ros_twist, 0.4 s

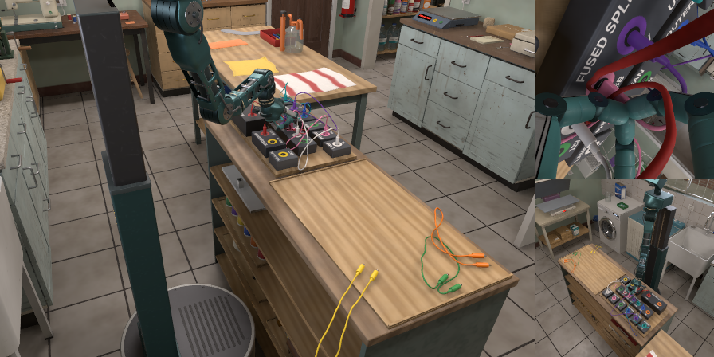R 541 244 972, 77 11 -63, 63 8 78, 0, tips 0 -5 134, 9 5 137, -9 5 137. Base. Camera -170 -1155 1717, 34 77 -54, 92 -39 1

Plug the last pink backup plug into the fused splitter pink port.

twist: {linear: {x: 0.000, y: -0.001, z: 0.004}, angular: {x: 0.00, y: 0.00, z: 0.00}}
gripper: {position: 0.013}
thumb: {thumb_x: 0.000, thumb_y: 0.000, thumb_z: 0.000}
index: {index_x: -0.002, index_y: 0.000, index_z: -0.003}
middle: {middle_x: 0.002, middle_y: 0.000, middle_z: -0.003}
cmd_vel: {linear: {x: 0.000, y: 0.000}, angular: {z: 0.000}}
